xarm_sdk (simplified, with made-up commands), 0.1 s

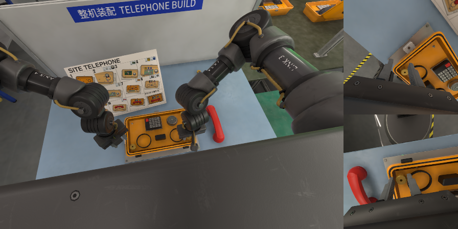R 312 -126 895, 0 0 -100, -9 100 0, 34. L 331 181 932, 0 0 -100, 57 -82 0, 40. Base. Camera 112 -11 1560, 44 -8 -90, -17 -99 0
right.set_servo_cartesian([312.5, -125.5, 894.5, -179.7, 0.0, -175.0])
right.set_gripper_position(264)
left.set_servo_cartesian([331.1, 180.7, 931.7, 180.0, 0.1, 34.4])
left.set_gripper_position(312)
base.move(0.0, 0.0, 0.0)

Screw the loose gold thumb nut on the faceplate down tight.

right.set_servo_cartesian([312.6, -125.5, 895.4, -179.7, -0.1, -185.0])
right.set_gripper_position(163)
left.set_servo_cartesian([331.3, 180.6, 931.8, 180.0, 0.1, 34.4])
base.move(-0.1, 0.0, 0.0)
